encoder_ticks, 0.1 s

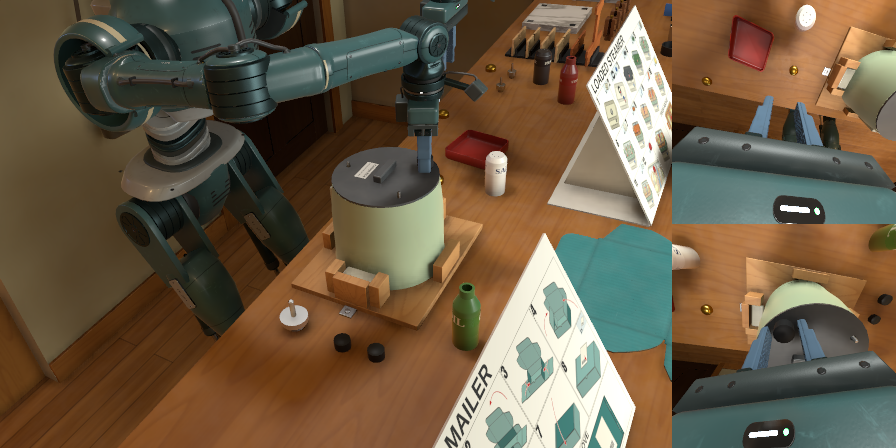R joints 99 7 -99 75 -79 85 44, 494 18 190, 0 0 -100, 37 -93 0, 38. L joints 106 58 -94 108 -79 97 -130, 426 268 255, -1 1 -100, 0 -100 -1, 30. Torso joints 394. Base. Camera 882 -836 761, -45 66 -60, 86 50 -10
3173,2131,921,2900,1146,3010,2553,38,3252,2713,982,3279,1151,3156,571,30,394,0,0,2048

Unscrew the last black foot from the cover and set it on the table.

3184,2130,906,2903,1158,2998,2900,38,3252,2713,982,3279,1151,3156,571,30,394,0,0,2048
